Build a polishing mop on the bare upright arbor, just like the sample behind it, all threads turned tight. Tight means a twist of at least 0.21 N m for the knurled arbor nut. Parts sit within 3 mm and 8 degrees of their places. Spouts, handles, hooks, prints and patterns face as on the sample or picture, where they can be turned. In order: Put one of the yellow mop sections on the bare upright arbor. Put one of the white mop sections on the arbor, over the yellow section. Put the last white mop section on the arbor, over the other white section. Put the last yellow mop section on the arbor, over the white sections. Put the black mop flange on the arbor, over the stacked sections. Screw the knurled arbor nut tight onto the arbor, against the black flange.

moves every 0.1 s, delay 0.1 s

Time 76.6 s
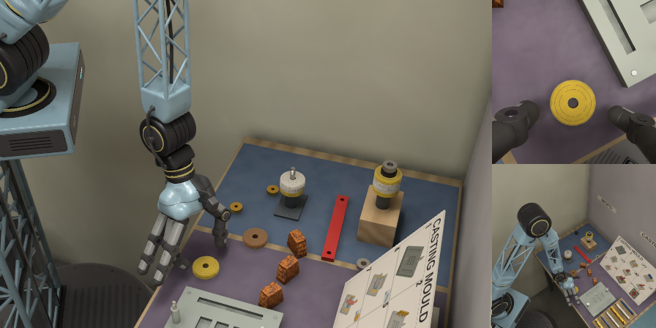C540 R477735461520594473423498436070t500452676i530624658m500545678r470625657e459557494

R502516497
R500508499
R500503500
hold
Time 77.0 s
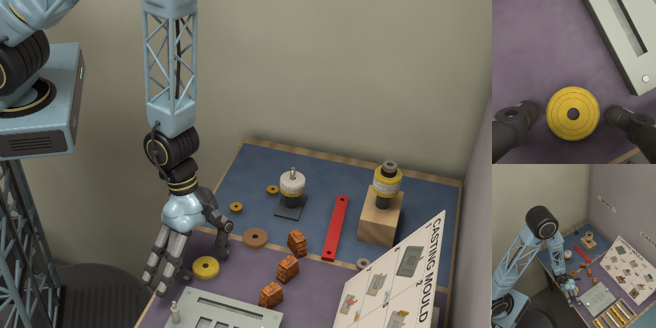C540 R478740460520594474423498436069t500453676i530624658m500545678r470625657e462560491

hold
Rt500503501m500496500
Rt500505500m500495500
R500500500m500495500
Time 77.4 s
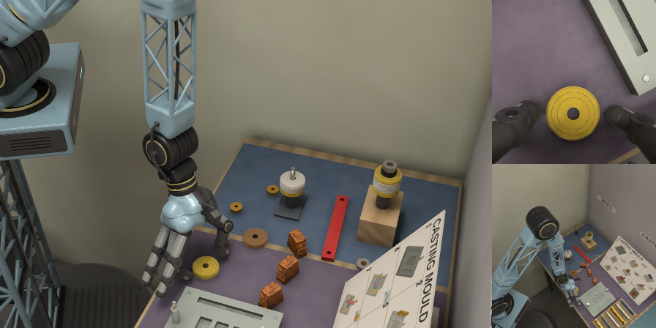C540 R478741460520594474423498436069t500453676i530624658m500545678r470625657e462561491

Rt500505500m500495500
Rt500505500m500495500
Rt500505500m500495500
Rt500505500m500494500
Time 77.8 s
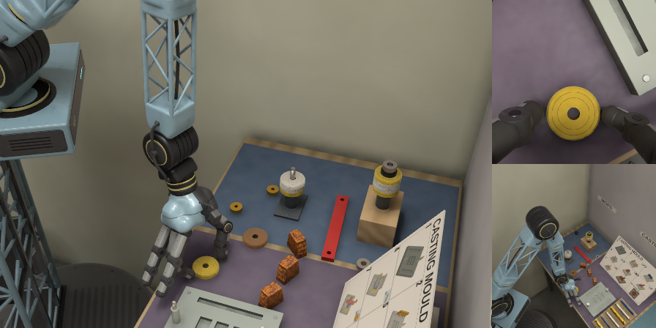C540 R478740460520594474423498436058t500457676i530624658m500538678r470625657e462560491

Rt500505500m500494500
Rt500505500m500494500
Rt500503500i500501499m500496499
Rt500507499i500498502m500489497r500497503
Rt500512498i500494505m500483495r500493506
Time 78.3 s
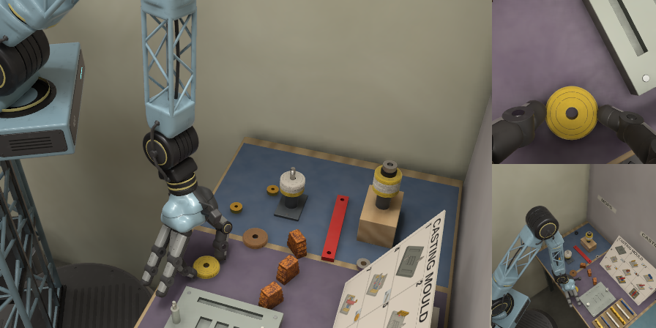C540 R478740460520594474423498436052t500459676i530623658m500534679r470625657e462560491

R500499500t500513497i500491508m500482495r500492507
R500494500t500514497i500490508m500482495r500492506
R503486503499498501500i500492506r500492506
R507477508499496500500r500492506
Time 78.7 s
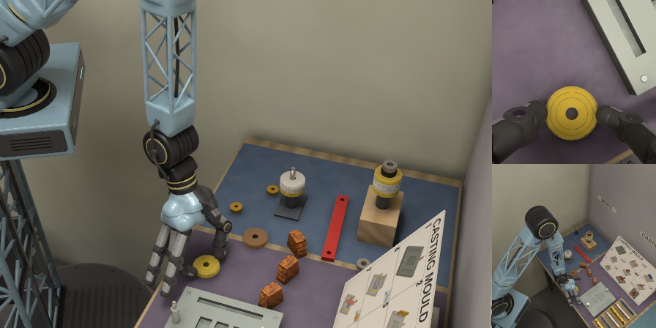C540 R478738460520594473424498435049t500461676i530613667m500533678r470615665e461558493

R514470515500492500500i500496503r500492505
R521467523500488500500r500492505
R527467529500484500500
R530470534500482500500i500499501r500494504
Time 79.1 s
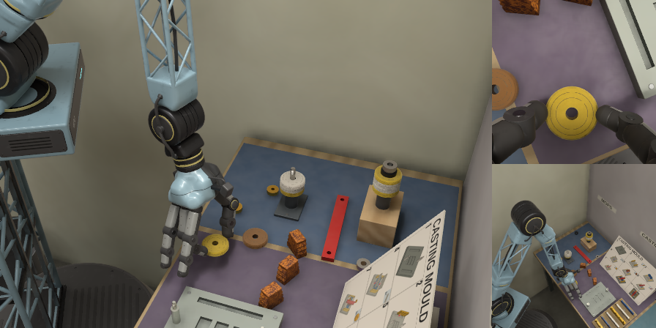C540 R486725469524594476435498424049t500461676i530609670m500533678r470606671e451548504

R531474534500482500500r500494503
R532479534500482500500
R533483536501481500500
R533484536501481500500r500497501
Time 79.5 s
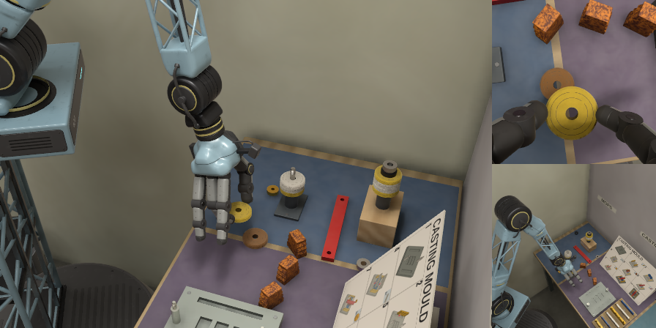C540 R499716483529594483456497410049t500461676i530606671m500533678r470600674e445542513

R532483534501481500500r500496502
R532481535500481500500
R530481532500483500500
R526482527501485500500
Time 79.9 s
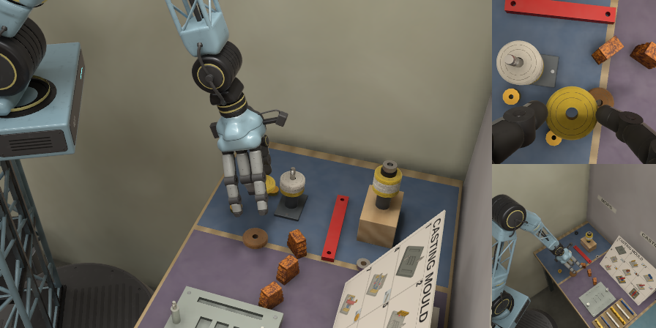C540 R510710495531594490478497402049t500461676i530606671m500533678r470596676e442540516

R519486520501489500500
R512490512501493499500
R506495508501496499500
hold
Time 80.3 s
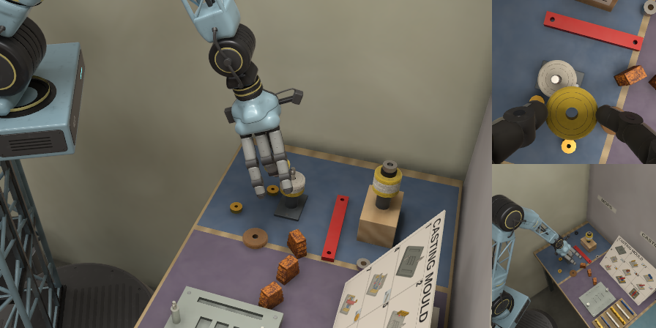C540 R517705503533594495492497400049t500461676i530606671m500533678r470596676e439539516

R501500500
hold
hold
R504501502
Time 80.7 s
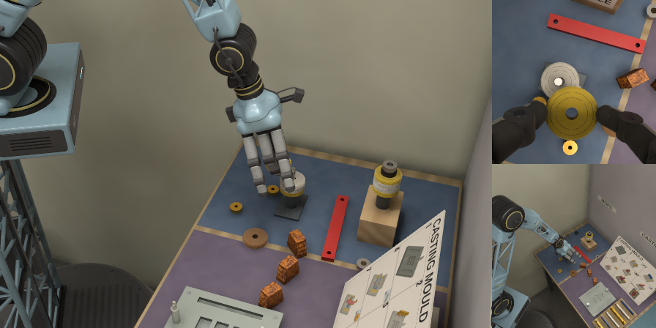C540 R518705503533594495493498400049t500461676i530606671m500533678r470596676e439539514

R509503505
R518505509
R523507510
R518510508
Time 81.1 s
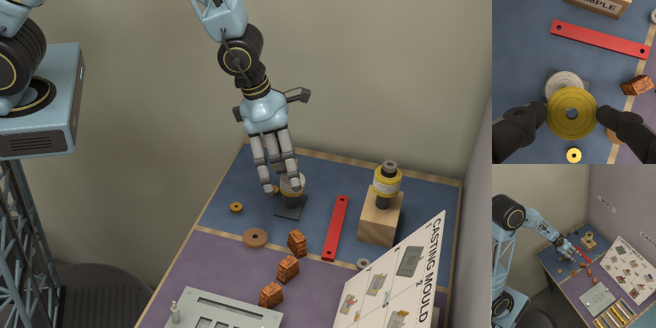C540 R522706506533594495492498400049t500461676i530606671m500533678r470596676e441540516

R510512504
R503512501
R501511500
R500514500
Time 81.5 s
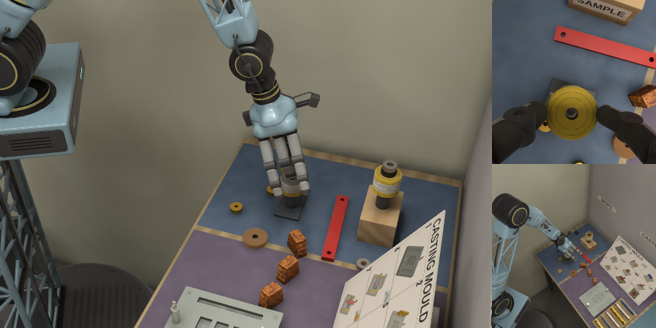C540 R526711507533594495492498400049t500461676i530606671m500533678r470596676e448544518

R499518500
R499516501
R500512501
R500505500
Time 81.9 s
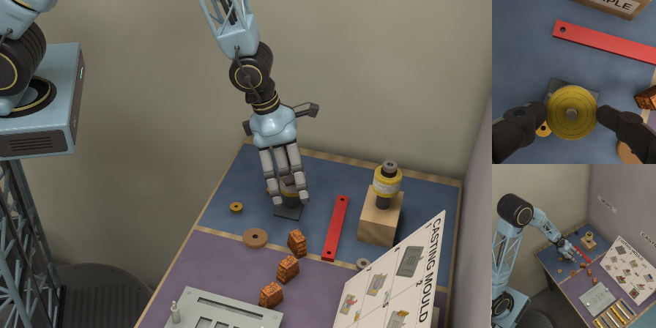C540 R526717507533594495492498400049t500461676i530606671m500533678r470596676e452548517

hold
hold
hold
Rt500510499i500503498m500485497r500500499
Rt500497503i500505496m500503503r500508495
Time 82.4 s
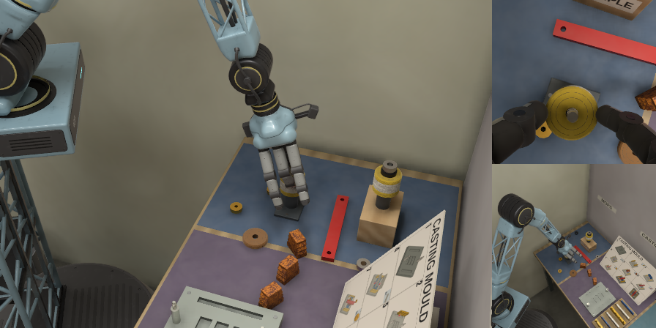C540 R526717507533594496492498400049t500461676i530606671m500533678r470596676e453548517

Rt500471506i500513490m500524505r500517491
Rt500456503i500512491m500547503r500521487
Rt500453498m500552498r500519487
R500500500t500467495i500508494m500536495r500512491
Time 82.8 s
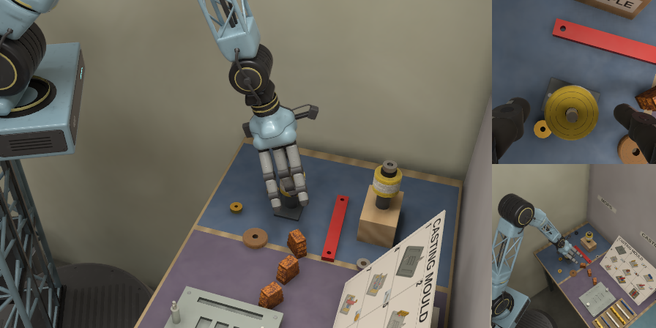C540 R526718507533594495492498400125t500425681i530615665m500573683r470615665e454549517

Rt500484496m500517495r500510492
Rt500491497i500505496
Rt500495498i500505496
R500498500t500501499i500505495m500498500
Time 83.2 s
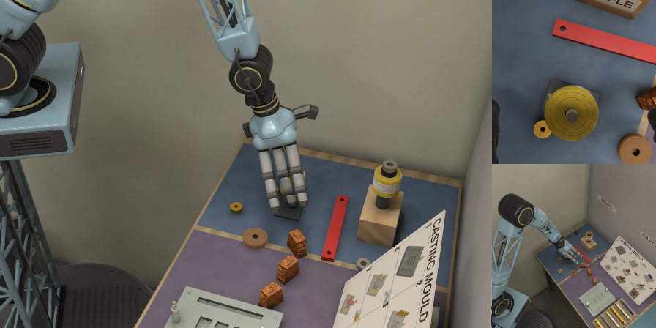C540 R526718507533594495492498400152t500408677i530620661m500590678r470624657e454549517

R500495500t500507500i500504496m500494500
R500491501500499500500t500511500m500490500
R501487503500497500500t500509499m500490500
R502484506500495500500t500509498m500490499
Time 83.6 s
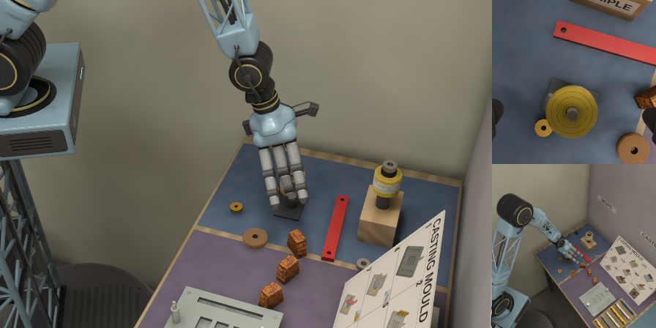C540 R526715508533594496493498400143t500416677i530620661m500582679r470625657e452548517

R503481507499494500500t500508499m500490499
R504478510499492500500t500507499m500490499
R505477513500490500500t500506500m500490500e484489491
R507479515500489500500t500507500m500489500e486491486
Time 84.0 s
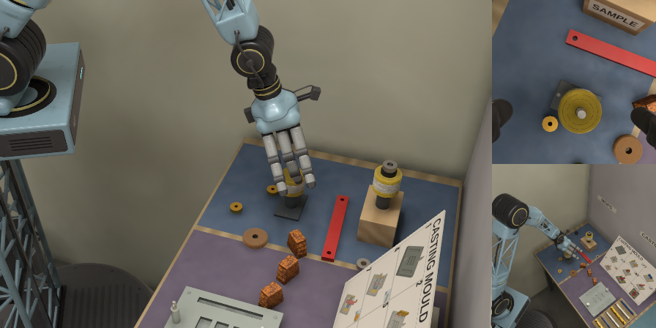C540 R528706512534594499505497400119t500425676i530620661m500568678r470625657e445543516

R509480516500488499500t500507500m500488500e488493486
R510482518500487499500t500508500m500488500e490495488
R511482519500487499500t500508500m500488500
R513484519500487500500t500509500m500488500
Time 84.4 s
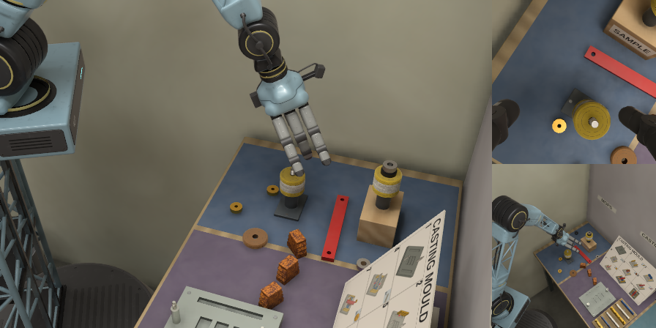C540 R531700518534594503520496402100t500432676i530620661m500556678r470625657e441540513

R515486519500487500500t500509500m500488494
R518489520501487499500t500509500m500488489
R520492521501487499500t500509500m500489485
R523494521501487499500t500510500m500496493
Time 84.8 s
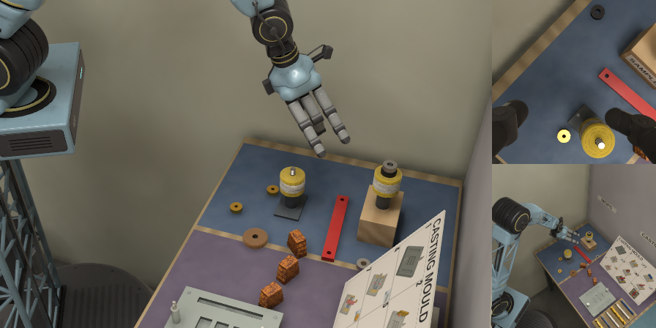C540 R538694527534594510539495408072t500442676i530620661m500538668r470625657e442541508

R525496522500487499500t500509499m500497493
R527500521500487499500t500510494m500497495
R529505520500488499500t500511489m500497496
R531511515501489499500t500511485
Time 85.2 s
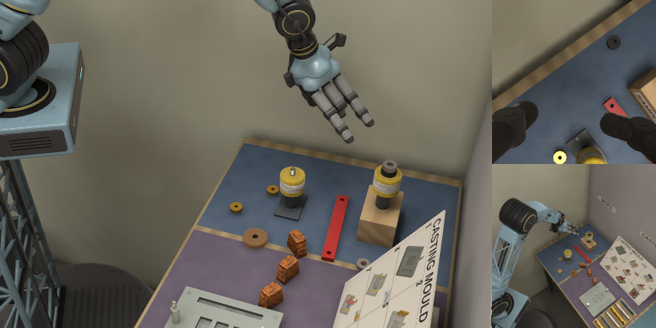C540 R548693535532593515553495416058t500453674i530620661m500534661r470625657e447544506

R532516511501490499500t500510488m500499500
R531521505501492499500t500505499i500503497m500496499r500498502
R530524503500493499500t500496504i500504496m500500499r500499500
R528525499500494499500t500498500m500501500
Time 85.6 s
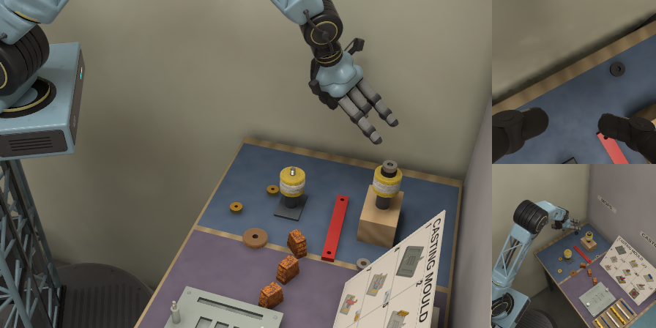C540 R562701539530593519565495424045t500463664i530620662m500532660r470624657e461557501

R526527496500495499500t500501495m500501500e527530486
R525528493501497499500t500503498i500504497m500496499r500502499
R524530492501498499500t500499499i500505495m500501500r500505496
R523530491500498499500t500501498
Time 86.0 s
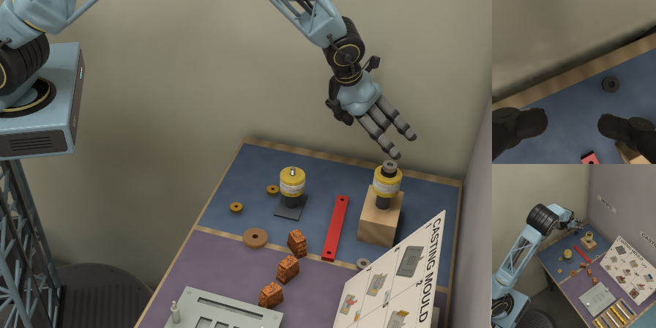C540 R571711537530593521569495428045t500463661i530621661m500531659r470621661e469566497

R522530490500498499500
R521529489500498499500
R520529489
R519528490500499499500
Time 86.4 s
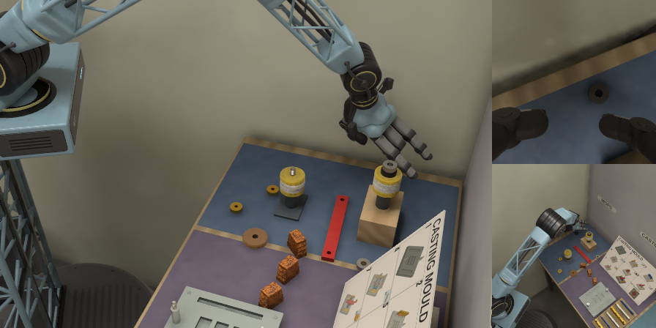C540 R580723533529593522571495430046t500464658i530624657m500534660r470624657e478579493

R516524492
R513520492
R511515494500499499500
R509512495
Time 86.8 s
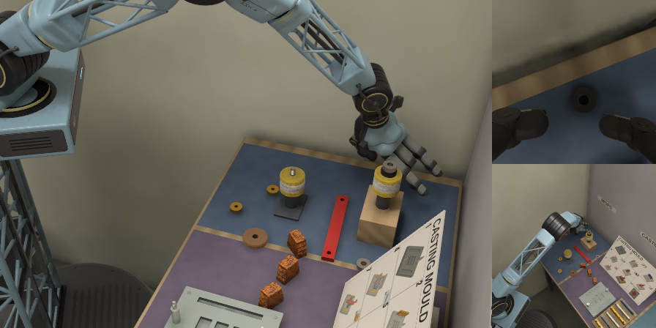C540 R587733529529593523572494431046t500464658i530624657m500534660r470624657e485591490

R506509497
R503505498
R501502499
hold
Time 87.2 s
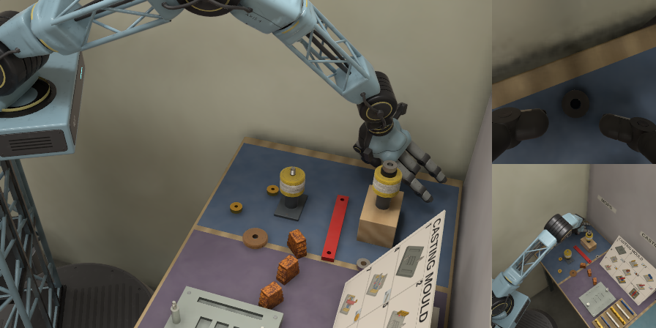C540 R589736528529593523572494431046t500464658i530624657m500534660r470624657e486594490

R500500500
hold
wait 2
R502504501
R504510502
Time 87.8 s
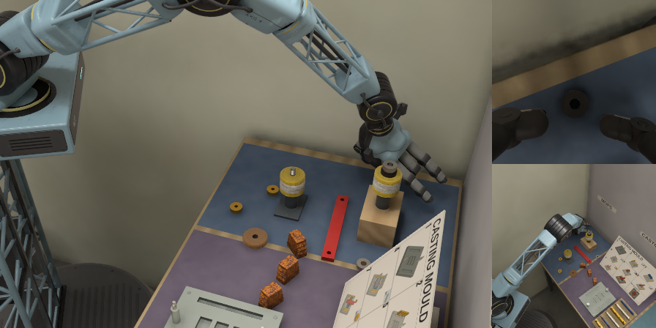C540 R589736528530593523572494431046t500464658i530624657m500534660r470624657e486594490

R507518504
R508521504
R506519503
R503513501
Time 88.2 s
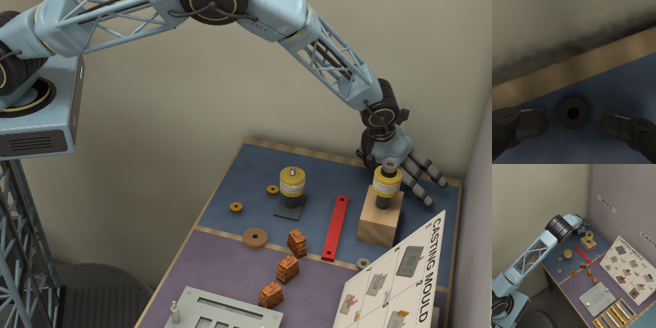C540 R591742529529593523572494431046t500464658i530624657m500534660r470624657e489599491

R501506500
hold
hold
R500501499t500505501m500497501
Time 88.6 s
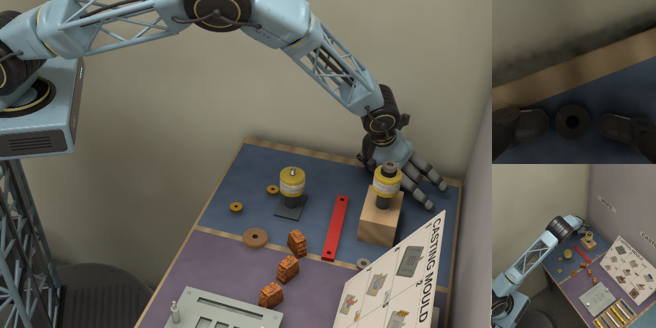C540 R592745530529593523572494431046t500465657i530624657m500534660r470624657e490602491

Rt500506501m500495501
R500500499t500506501m500495500
Rt500505501m500495500
Rt500504500m500494499
Rm500495500
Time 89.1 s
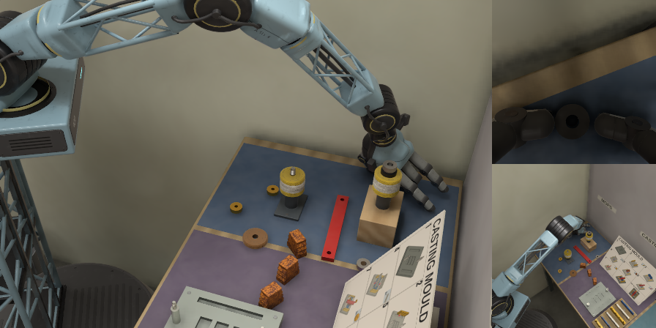C540 R592745530529593523572494431034t500471658i530624657m500528660r470624657e490602491

Rt500503500m500495500
Rm500495500
Rt500503500m500495500
Rt500499499i500500501m500498499
Rt500501498i500497503m500496497r500498502
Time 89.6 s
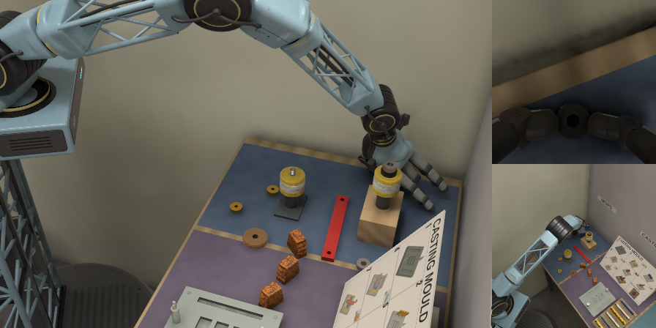C540 R592744529530593523572494431027t500473658i530624657m500523661r470624657e490602491

Ri500494505r500495504
Rt500503499i500493506m500495498r500493506
Ri500492506
R499495501i500492506r500492506
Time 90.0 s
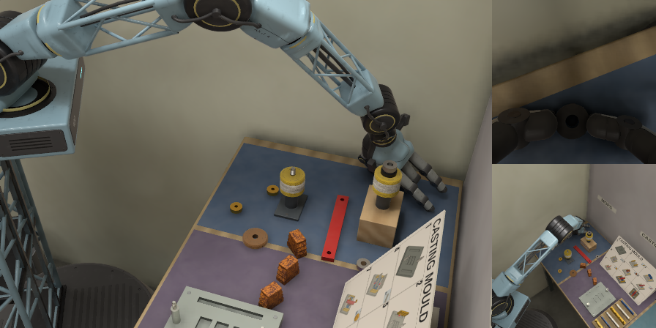C540 R592745529530593523572494431026t500473657i530619661m500522659r470621660e490602492

R498489501t500503499i500492506r500493505
R495476502t500504499i500493505m500495498r500494505
R491465503500501501500i500492505r500492505e487472499
R484453505500502500500m500496499r500492505
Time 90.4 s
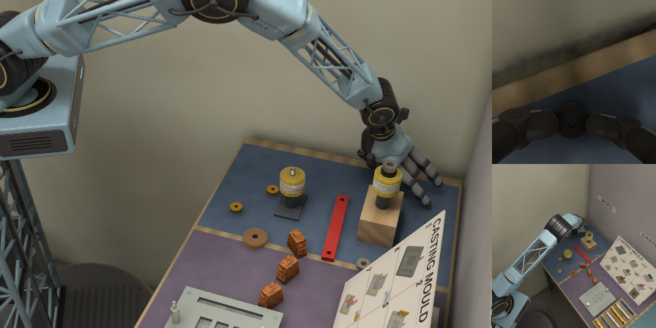C540 R590736530530593522572494431025t500473658i530609669m500522660r470614666e487595492

R477449507500503500500t500502499i500495503m500497499r500497502
R473446508500504500500t500503499i500498501m500496499r500496502
R471446508500504501500i500497502m500495498r500495503
R469448507500504501500t500504499i500495502m500494498
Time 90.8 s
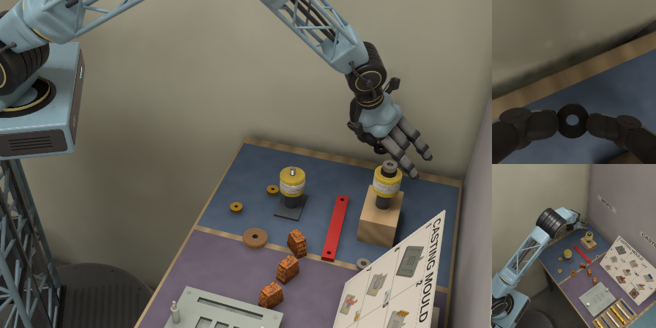C540 R581718533531593521569493428025t500474658i530605671m500522660r470608670e479580494

R465451504500504501500t500504498i500493503m500493497r500493504
R459457500500506501500t500505498i500494503m500492497r500493503
R453466495500507501500i500495502r500494503
R449484486500507501500i500497502m500491496r500495502e463467500
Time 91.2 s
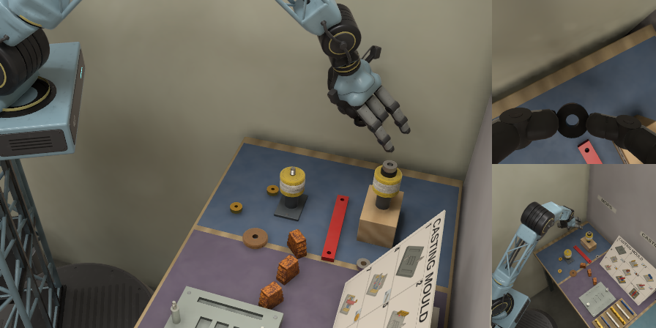C540 R564698534533593518562493422025t500474658i530598675m500522660r470598674e460556499

R448501477500508501500t500506497i500497501r500496502e470477494
R452516468500508501500
R458522465500507501500
R466523467500506501500t500505498m500492497
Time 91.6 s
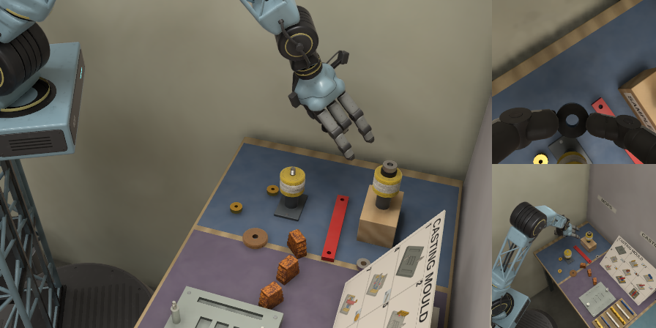C540 R547701524535593515554493416025t500474658i530595676m500522660r470595676e451549498

R474520471500505501500t500503499i500502500m500495498r500501499
R483515479500503501500i500506498r500505497
R490509487500502500500i500508497m500496498r500508496
R495505494i500508496r500509496
